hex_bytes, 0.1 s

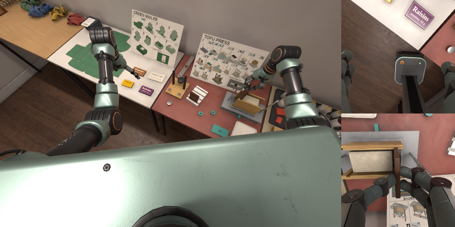R 449 616 423, -4 100 2, -91 -5 42, 1, tips 0 -10 144, 12 8 146, -12 8 146. L -253 567 451, 0 100 0, 99 0 11, 126, tips 0 75 145, 12 -74 147, -12 -74 147. Base. Camera 832, 0 92 39, 100 0 0

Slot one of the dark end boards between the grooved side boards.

7FF7FD87F800800800FFF800800800800800800800800800800800800800800800000800800800800800800800800800800800800
